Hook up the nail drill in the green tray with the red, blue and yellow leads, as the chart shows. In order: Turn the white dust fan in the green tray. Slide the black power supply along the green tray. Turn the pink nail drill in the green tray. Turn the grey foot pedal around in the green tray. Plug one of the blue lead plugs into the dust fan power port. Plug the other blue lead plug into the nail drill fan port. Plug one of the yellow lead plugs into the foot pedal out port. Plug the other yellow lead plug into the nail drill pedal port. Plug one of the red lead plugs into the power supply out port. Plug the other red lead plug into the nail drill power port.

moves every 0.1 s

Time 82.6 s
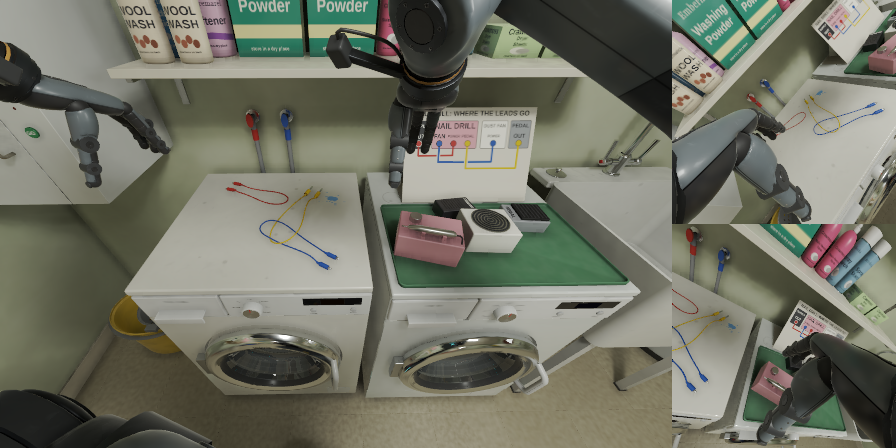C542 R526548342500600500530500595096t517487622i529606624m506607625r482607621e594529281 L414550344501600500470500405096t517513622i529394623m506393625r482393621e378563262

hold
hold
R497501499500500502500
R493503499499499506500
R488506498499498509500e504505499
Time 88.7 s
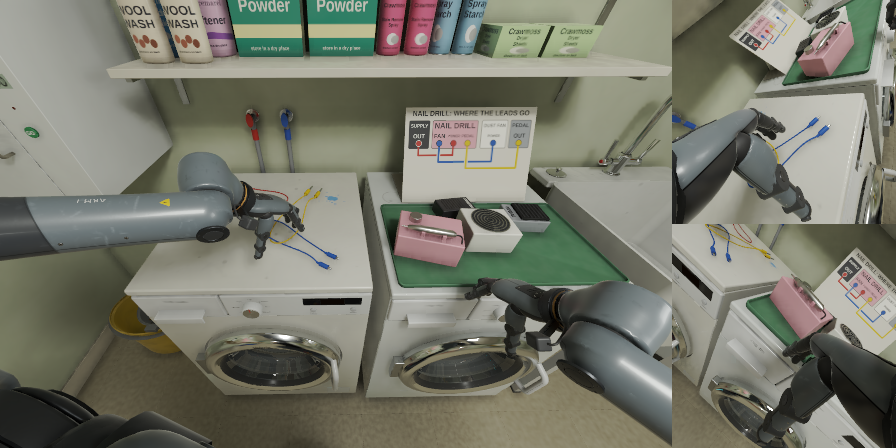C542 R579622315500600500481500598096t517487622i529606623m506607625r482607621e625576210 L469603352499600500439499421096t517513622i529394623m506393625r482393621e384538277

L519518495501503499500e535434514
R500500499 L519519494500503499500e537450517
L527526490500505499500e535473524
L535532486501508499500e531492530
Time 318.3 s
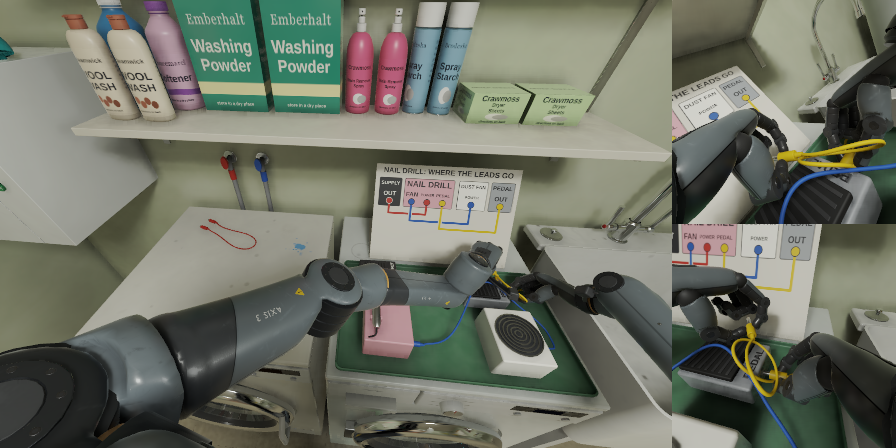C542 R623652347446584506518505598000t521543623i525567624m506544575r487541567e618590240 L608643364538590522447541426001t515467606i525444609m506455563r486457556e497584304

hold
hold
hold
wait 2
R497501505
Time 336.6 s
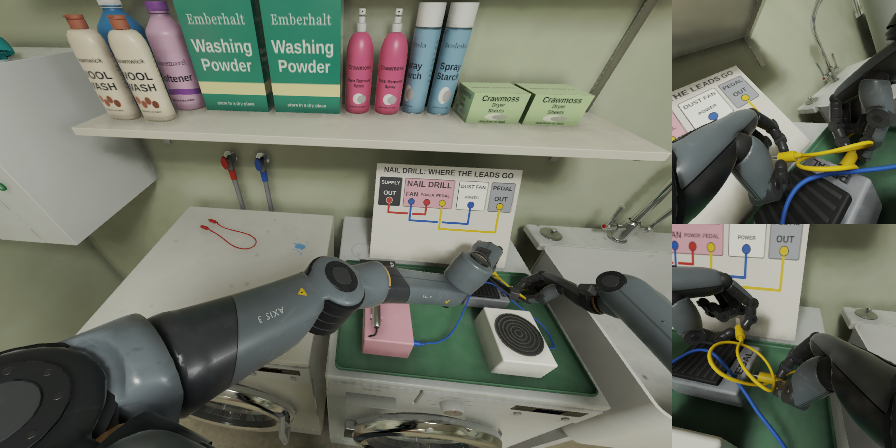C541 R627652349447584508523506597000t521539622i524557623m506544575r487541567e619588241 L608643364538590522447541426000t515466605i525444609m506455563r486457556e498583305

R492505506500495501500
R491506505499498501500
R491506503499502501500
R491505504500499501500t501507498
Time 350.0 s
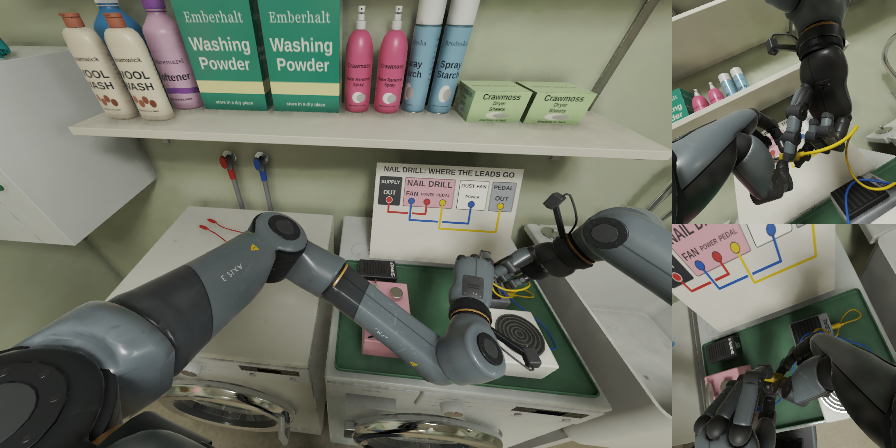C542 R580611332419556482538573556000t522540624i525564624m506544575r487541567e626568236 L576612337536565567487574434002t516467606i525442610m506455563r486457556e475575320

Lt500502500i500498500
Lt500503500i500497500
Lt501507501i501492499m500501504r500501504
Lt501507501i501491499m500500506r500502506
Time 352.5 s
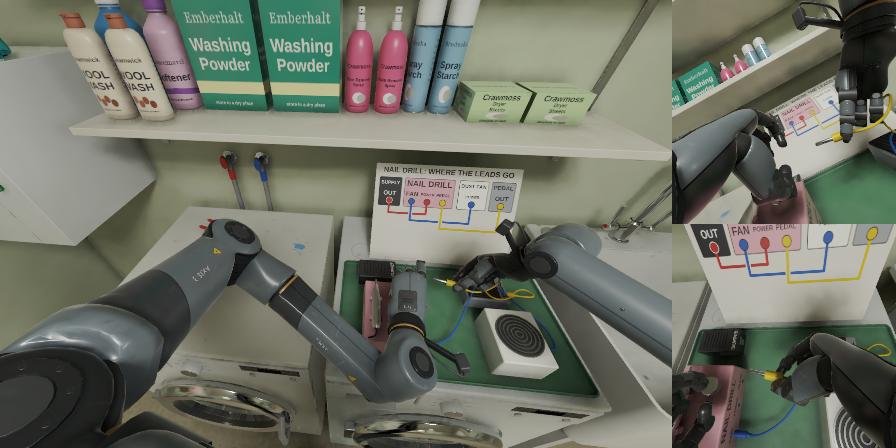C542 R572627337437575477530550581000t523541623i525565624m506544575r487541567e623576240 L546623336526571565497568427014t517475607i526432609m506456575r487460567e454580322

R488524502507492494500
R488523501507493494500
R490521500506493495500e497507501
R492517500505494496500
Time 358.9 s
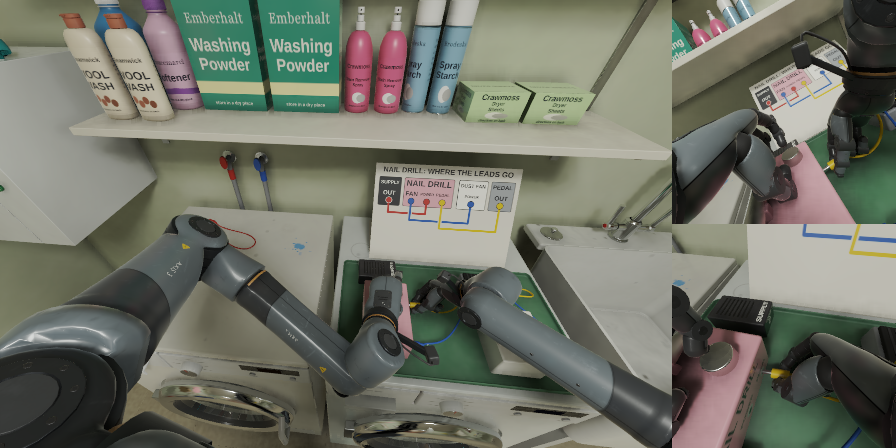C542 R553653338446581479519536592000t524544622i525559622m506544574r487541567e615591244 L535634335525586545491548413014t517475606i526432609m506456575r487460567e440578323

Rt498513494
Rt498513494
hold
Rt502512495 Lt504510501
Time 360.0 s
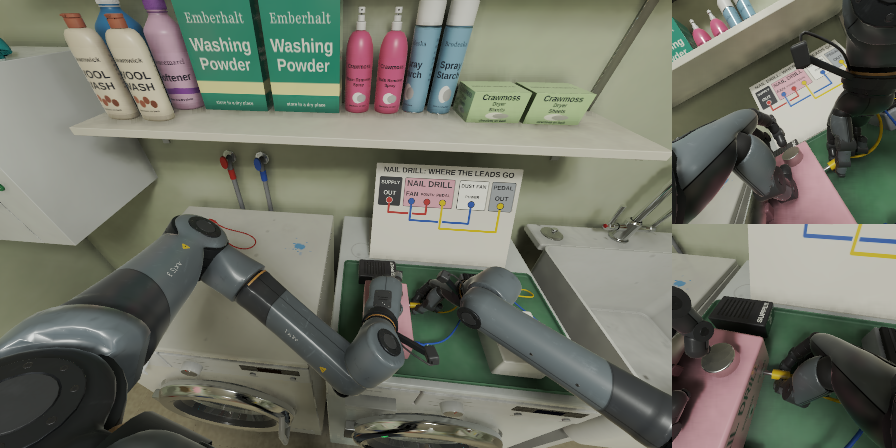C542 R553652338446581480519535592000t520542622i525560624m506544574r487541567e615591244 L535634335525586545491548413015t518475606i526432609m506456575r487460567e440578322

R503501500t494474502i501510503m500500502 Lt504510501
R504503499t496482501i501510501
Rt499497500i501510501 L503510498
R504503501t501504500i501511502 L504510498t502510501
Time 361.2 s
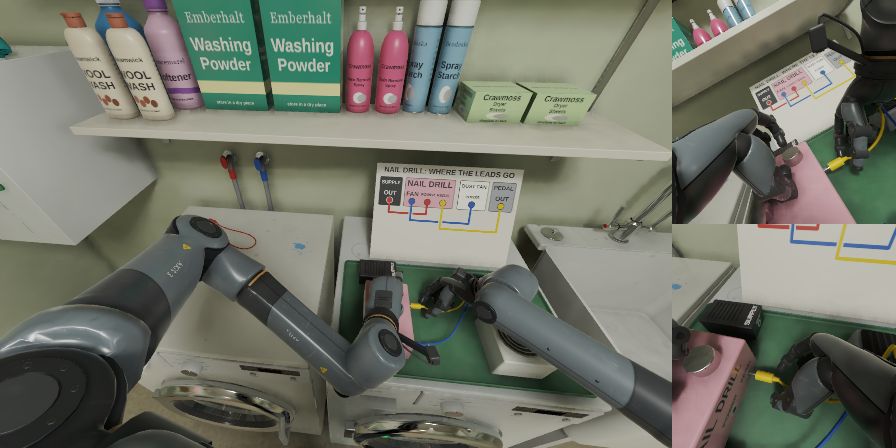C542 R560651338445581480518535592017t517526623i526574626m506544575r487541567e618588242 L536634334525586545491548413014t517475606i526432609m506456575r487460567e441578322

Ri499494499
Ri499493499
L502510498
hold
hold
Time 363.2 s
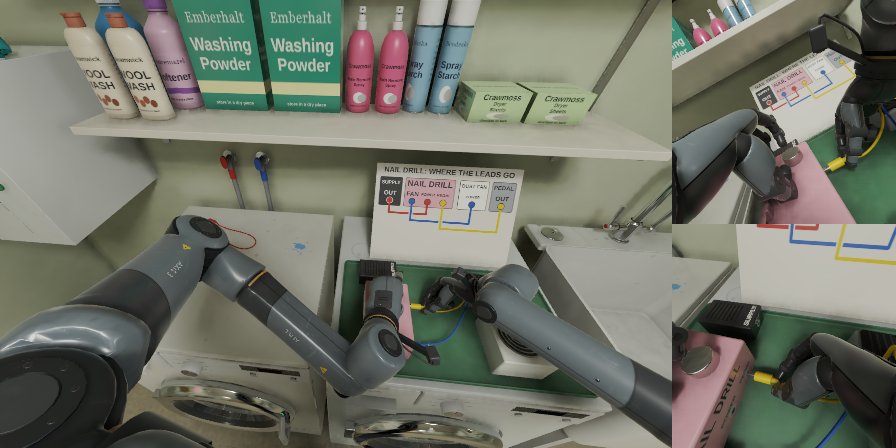C542 R560651338445581480518535592000t521538624i524555622m506544575r487541567e618587242 L536634334525586545491548413015t517475606i526432609m506456575r487460567e441578322

Rt504514496
Rt505517495
Rt506519493
Rt506520491
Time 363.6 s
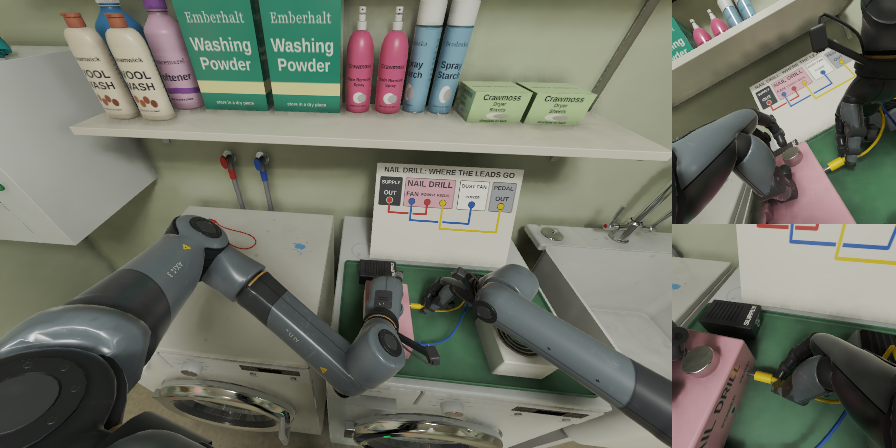C542 R560651338445581480518535592000t521540624i524557623m506544575r487541567e618587243 L536634334525586545491548413015t517475606i526432609m506456575r487460567e441578322

Rt506519491
hold
R501500501
hold
hold
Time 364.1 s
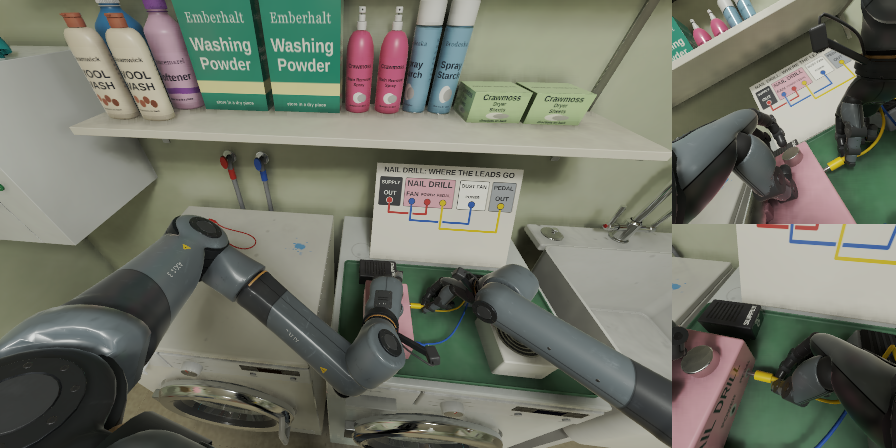C542 R560651338445581480518535592000t522541623i524557623m506544575r487541567e618587243 L536634334525586545491548413015t517475606i526432609m506456575r487460567e441578322

hold
hold
Lt503510501
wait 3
R499500501
R497500501 L503511498
R495501501
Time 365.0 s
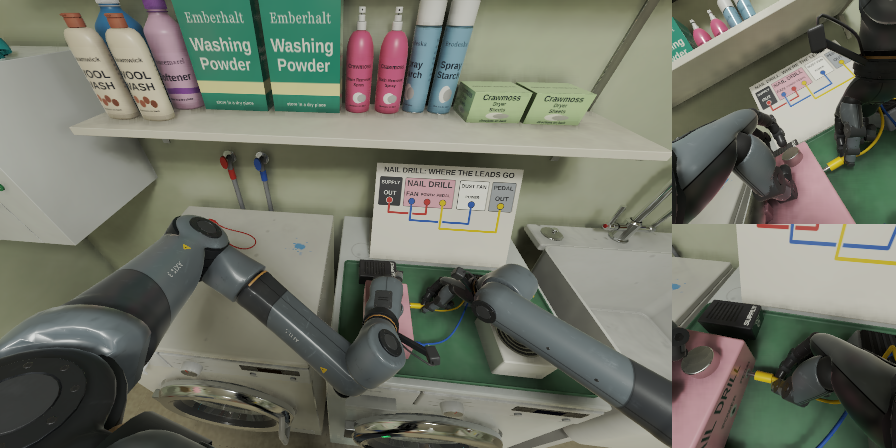C542 R560651338446581480518535592000t522541623i524557623m506544575r487541567e618588243 L536634334525586545491548413014t517475606i526432609m506456575r487460567e441578322

R494501501
R492501500500501500500
R492501500 Lt504510501
R491502501500499501500
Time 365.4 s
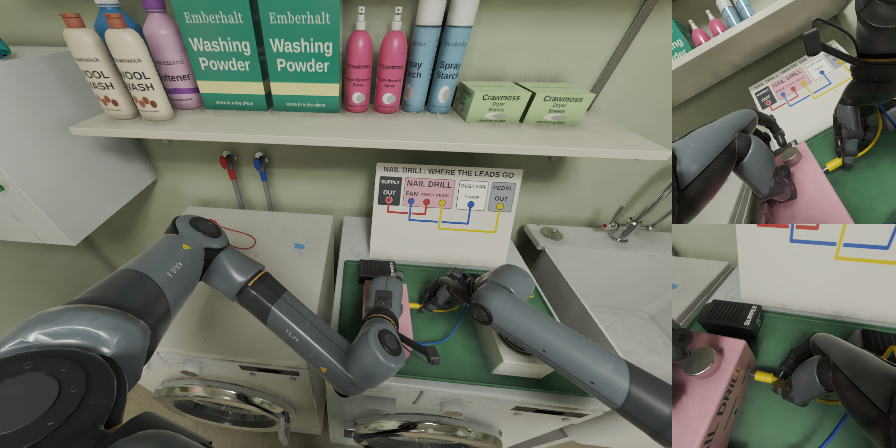C542 R558651338446582481520535592000t522541623i524557622m506544575r487541567e617588243 L536634334525586544491548413014t516475606i526432609m506456575r487460567e441578322

R490502503500497502500 Lt505510501
R489501502500499501500
R489500500500502500500t500502499
R488501500500500501500t500503499 Lt506510501
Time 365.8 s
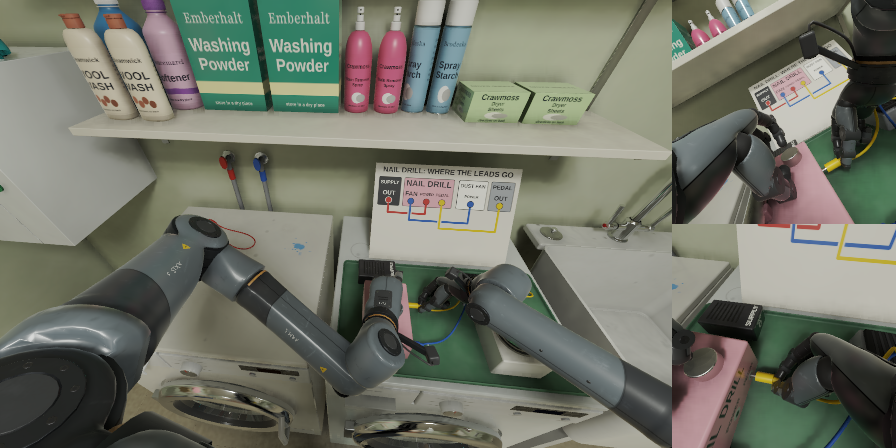C542 R557651339446582481520535592000t521539623i524556622m506544575r487541567e616589244 L535634335525586544490548413014t516475606i526432609m506456575r487460567e440578323

R487501501t501505499
R490501501500498501500t503509498 Lt506510501
R493501499t505513496 Lt506510501
Rt507517494
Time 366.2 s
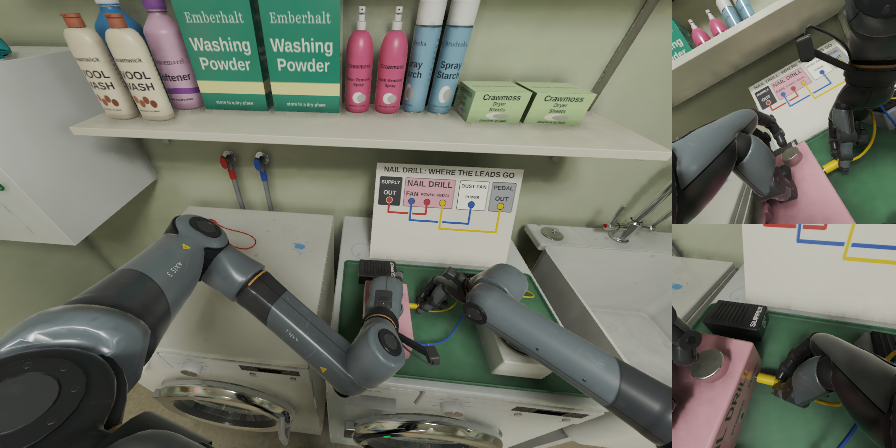C542 R556651339446582480519535592000t520538624i524554622m506544575r487541567e616589244 L536634334525586544490548413015t517475606i526432609m506456575r487460567e441578322

Lt506510501
hold
Rt502506498
Rt503508497 Lt506510501
Rt504511496
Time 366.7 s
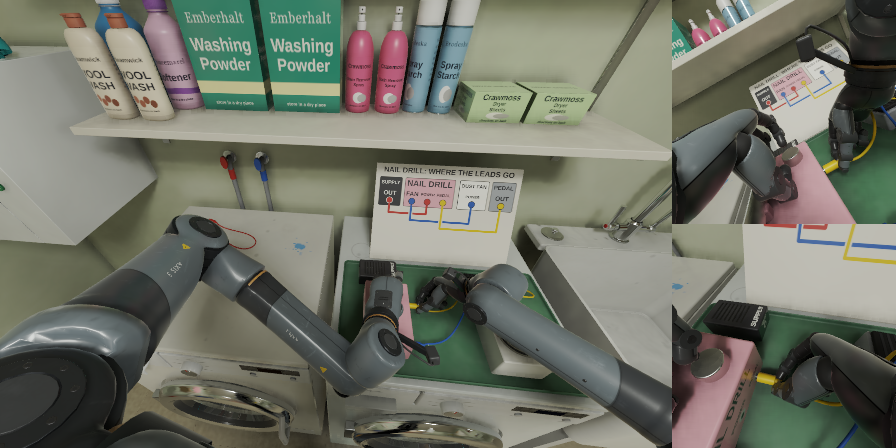C542 R556652339446582480519535592000t520538624i524554622m506544575r487541567e616589244 L536634334525586544490548413015t517475606i526432609m506456575r487460567e441578322

Rt506515494
R495500499t507518492 Lt506510501
Rt508521491
hold
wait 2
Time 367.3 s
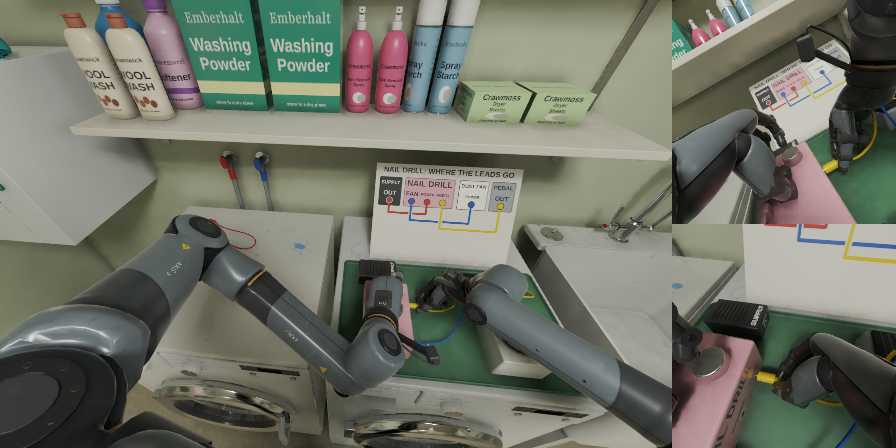C542 R556652339446582480518535592000t522540623i524556622m506544575r487541567e616589244 L536634334525586544490548413015t517475606i526432609m506456575r487460567e441578322

R494500501500498501500
R493500502
R492499501500500501500
R491499500500503500500t500502500
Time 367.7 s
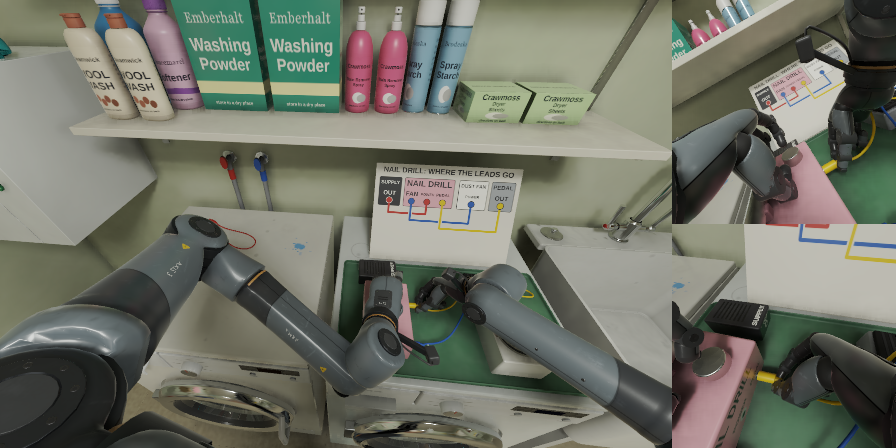C542 R555652339446582480519535592000t522540623i524556622m506544575r487541567e616589244 L535634334525586544490548413015t517475606i526432609m506456575r487460567e440578322

R491499500500501500500t500503500
R491500501t501505499
R492501500500498502500t503509498
Rt505513496
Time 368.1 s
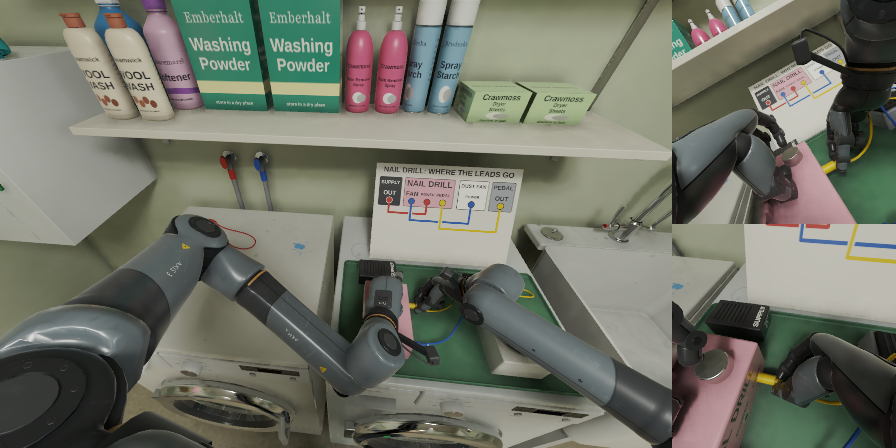C542 R555652339446582480519535592000t520538624i524554622m506544575r487541567e615590245 L535634334525586544490548413015t517475606i526432609m506456575r487460567e440578322

Rt506516494
Lt507510501
hold
Rt502503499
Rt503505498
Rt504508497
Rt505512495
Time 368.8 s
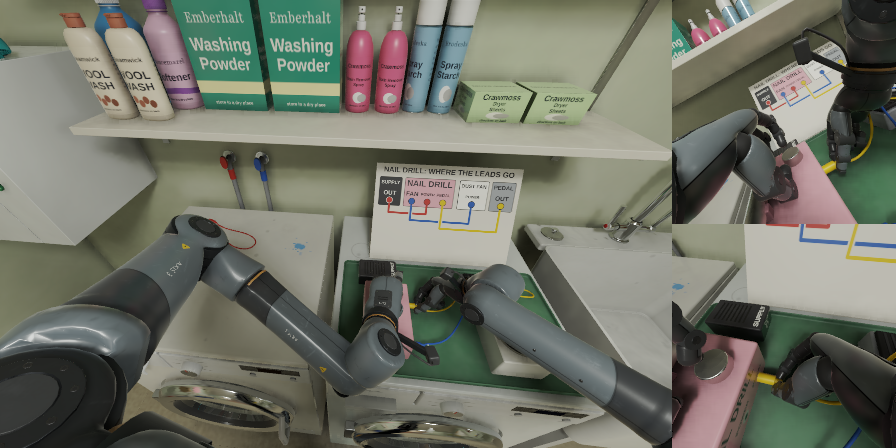C542 R555652339446581480519535592000t521538623i524554622m506544575r487541567e616590244 L535634334525586544490548413015t518475606i526432609m506456575r487460567e440578322

Rt506515494
Rt507518492
R493499500 Lt506510501
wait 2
R497498501
R500498501t501503500 L502511498
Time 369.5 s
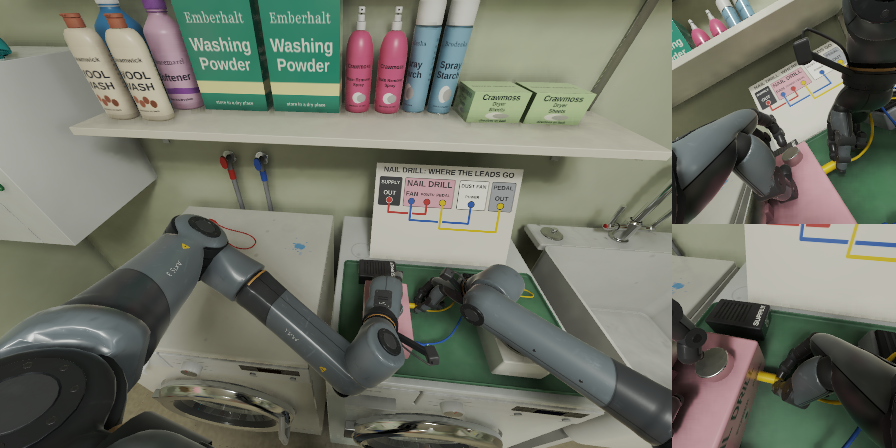C542 R555652339445581480518535592000t522540623i524555622m506544575r487541567e616590244 L535634334525586544490548413015t518475606i526432609m506456575r487460567e440578322

R502497501t501504500
R504497500t501506500 L502511498
R504498499t502510498
R505498498500500500500t503514496 Lt504510501
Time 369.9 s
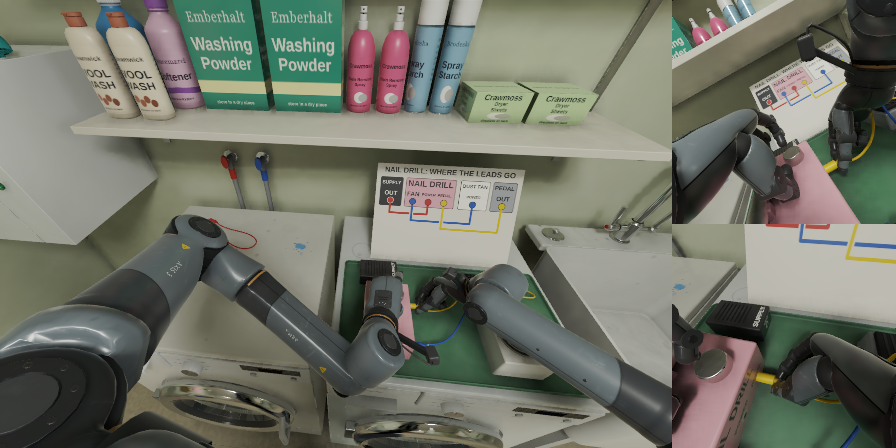C542 R556651339445581480518535592000t521538625i524555622m506544575r487541567e617589244 L536634334525586544491548413015t519476606i526432609m506456575r487460567e441578322

Rt503516493
R505499499 L504510498t503510501
hold
Rt500502499 Lt502509501
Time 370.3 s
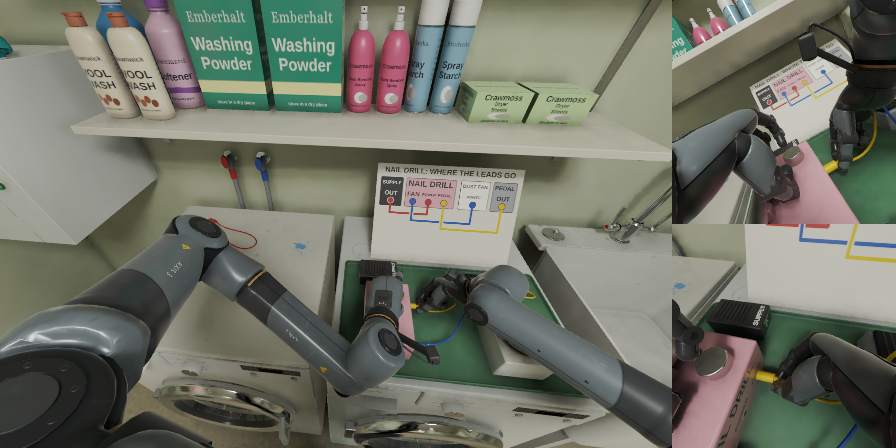C542 R556651338445581479518535592000t522541623i524556622m506544575r487541567e617589243 L536634334525586544491548413015t519476606i526432609m506456575r487460567e441578322

Rt499502498
Rt499504498 Lt502509501
Rt499507496 Lt502509501
Rt500510496
R504498500t501512496 Lt502509501
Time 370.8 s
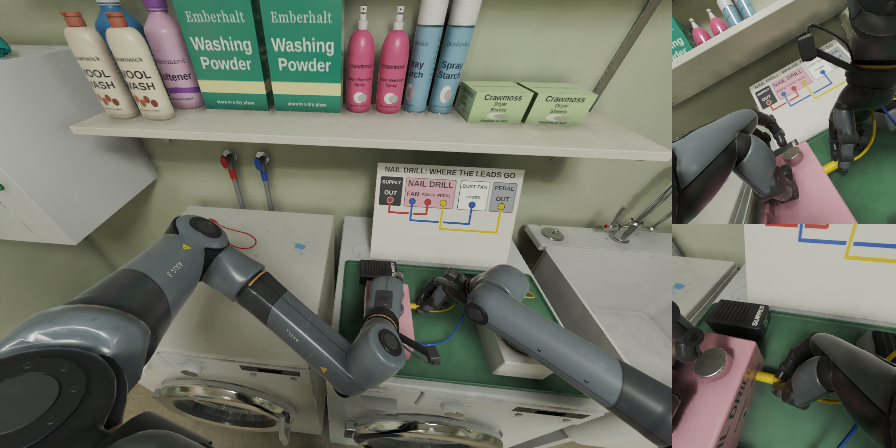C542 R556651338445581480518535592000t521539623i524555622m506544575r487541567e617589243 L536634334525586544491548413015t518476606i526432609m506456575r487460567e441578322

L502511498
hold
hold
Lt502509501
hold
hold
hold
hold
hold
hold
Lt501509501
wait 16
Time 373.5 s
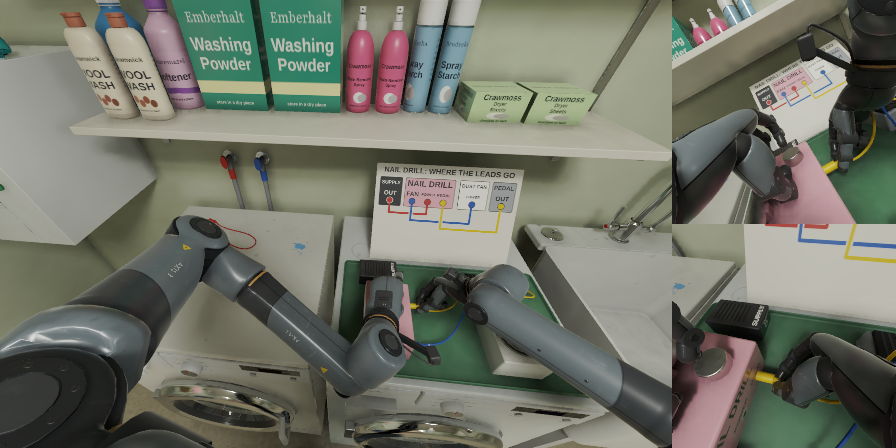C542 R556651338445581480518535592000t521539623i524556622m506544575r487541567e617589244 L536634334525586544491548413015t517476606i526432609m506456575r487460567e441578322

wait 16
Rt502504499
Rt503505499
Rt503508499
Rt503511497
Rt503514496
Rt503515494
hold
hold
hold
Rt500502499
Rt500503498
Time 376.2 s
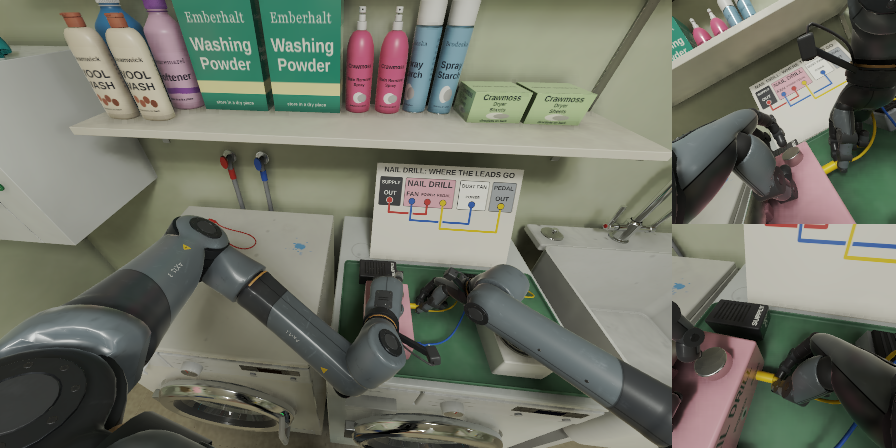C542 R556651338445581480518535592000t522540624i524556623m506544575r487541567e617589244 L536634334525586544491548413015t517475606i526432609m506456575r487460567e441578322

Rt500505497
Rt501509495
Rt501512494
Rt502514494
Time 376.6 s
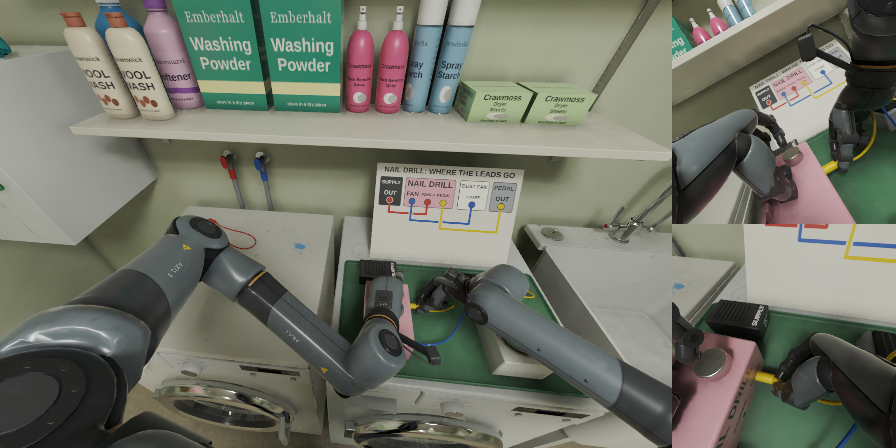C542 R556651338445581479518535592000t521539622i524555622m506544575r487541567e617589244 L536634334525586544491548412015t517475606i526432609m506456575r487460567e441578322

hold
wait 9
R502498501t495487501i501510503 L499505499
R501499501t494480501i501517503 L498499500
R501499500t494479501i502519503 L499485500e500492502
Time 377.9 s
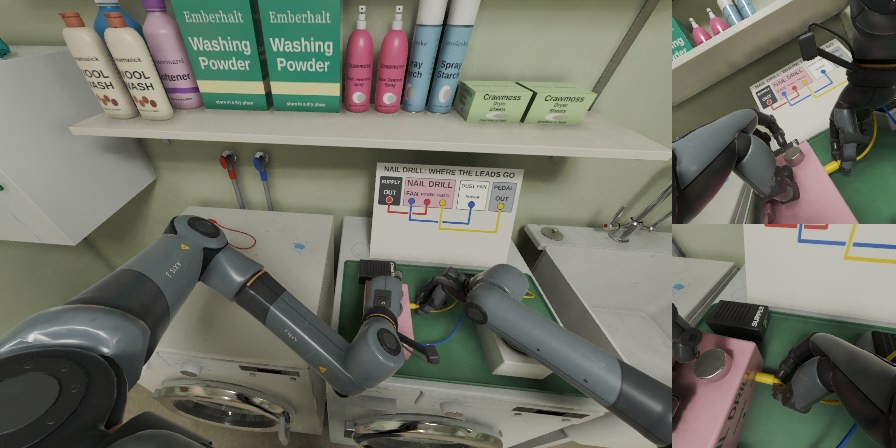C542 R556651338445581480518535592006t518531623i525563624m506544575r487541567e616589243 L535633334525586544491548412018t519479607i526432609m506456575r487460567e440578322

R500499499t498490501i501508501 L499471499e498484505
R501491499t501500500i500499500 L493462504501500500500t499496500
R502482501 L484463510498499501500t499492500
R503475502t501503500 L471476519495499503500
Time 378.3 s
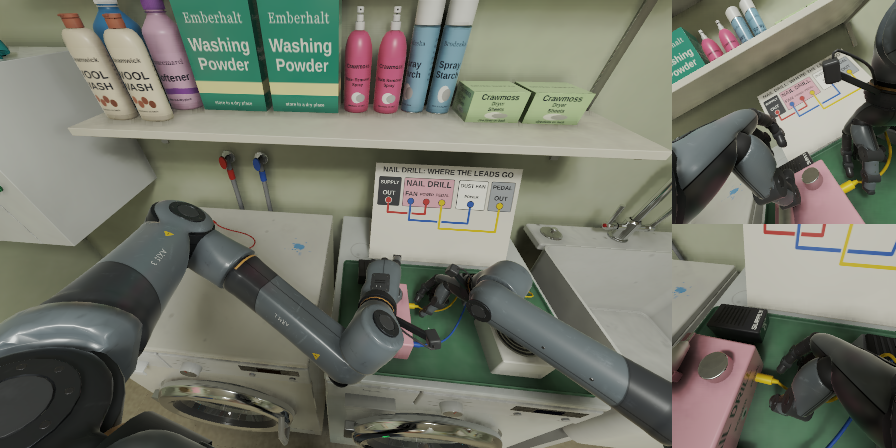C542 R556647339445581480518535592018t516522623i526570625m506544575r487541567e617588244 L531620336524586544491547412019t518480607i526432609m506456575r487460567e434570323

R504473502 L460491526493499504500t499495500e453472490
R506468501 L454500530492499504500e451471484
R508462501 L454502530492499504500e453471480
R510459500 L455504530492499504500e460473479
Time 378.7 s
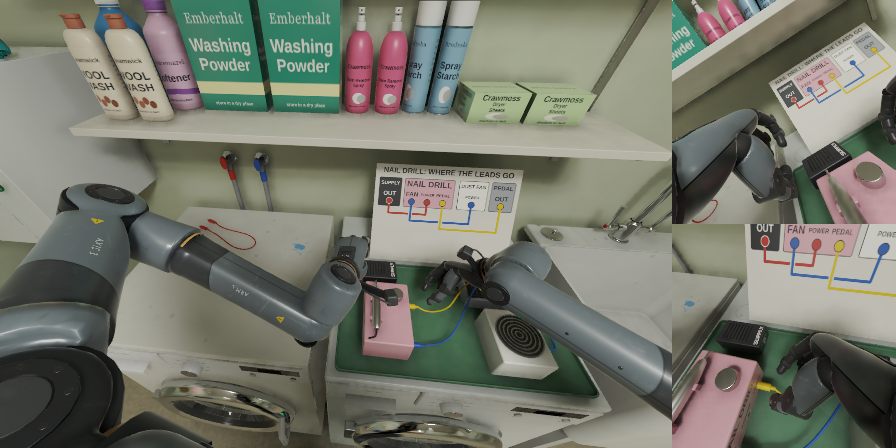C542 R559634339445581480518535592016t517523624i526569625m506544575r487541567e620582243 L513618348518592534490537408014t517475607i526432609m506456575r487460567e415558317

R510460499e509478499 L456505530492499504500
R509465500 L455506530492499504500
R506472501 L455506530493499504500
R503486500 L454509529494499503500
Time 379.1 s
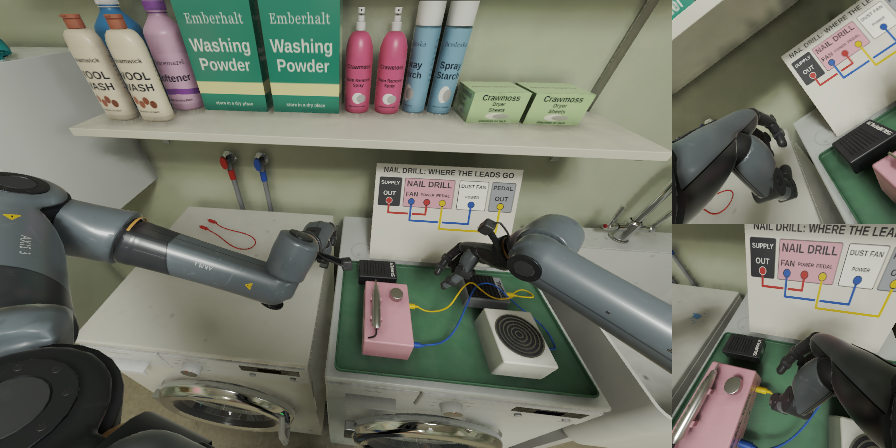C542 R563619339445581480518535592016t517524624i526569625m506544575r487541567e623574243 L493621360512596524489525404014t517475607i526432609m506456575r487460567e401549307

L454511529495500503500
R500500500 L454513529496500503500
L456513529496499502500
R500500500 L456514528496499502500
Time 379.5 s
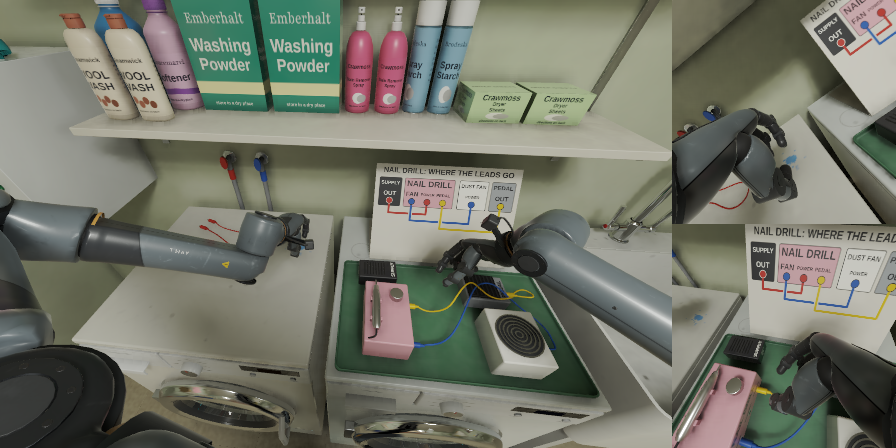C542 R563618339445581480518535592016t517524624i526569625m506544575r487541567e623573243 L474626372509598517489518402014t517475607i526432609m506456575r487460567e395545299

L455515528497500502500e494495492
L454515528497500501500e497496495
L455515528497499501500e500498499
L455515528497499502500e501501501
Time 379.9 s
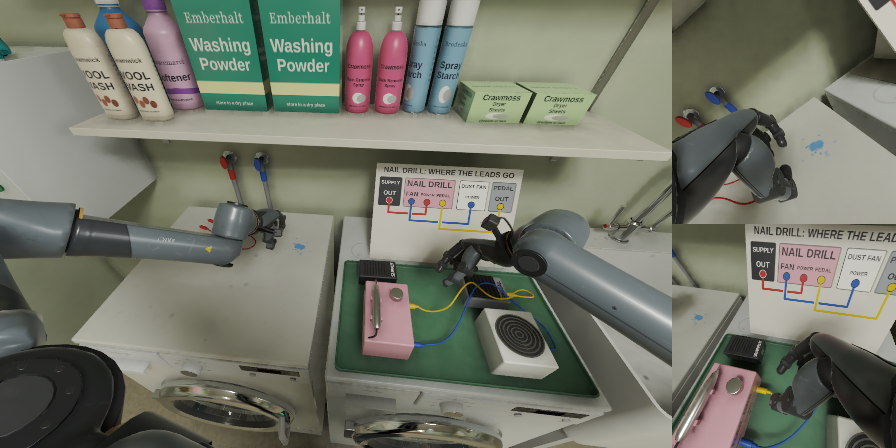C542 R563617339445581480518535592016t517524624i526569625m506544575r487541567e623573243 L454633384507599512489513401014t517475607i526432609m506456575r487460567e394543297

L456515528497499502500
L456515527497500502500
L456515527497500502500
L455516527497499502500
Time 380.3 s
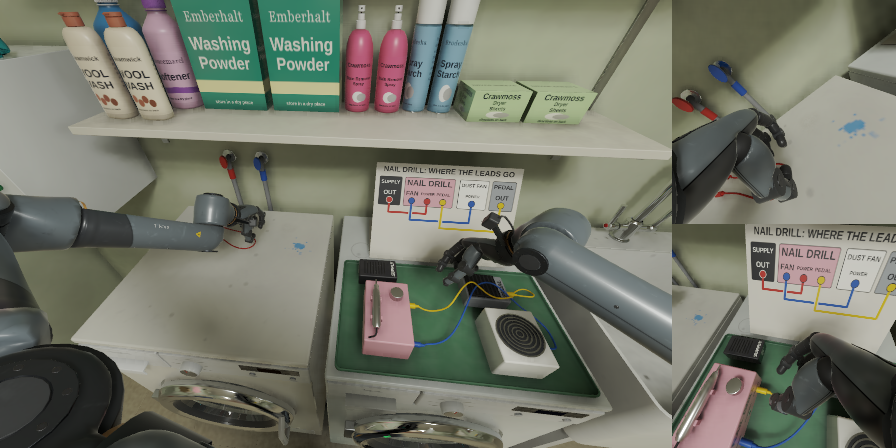C542 R563617339445581480518535592016t517524624i526569625m506544575r487541567e623573243 L435639396504600507489507401014t517475607i526432609m506456575r487460567e395545300

L458517526497499502500
L465520522
L474524517499500501500
L480527511
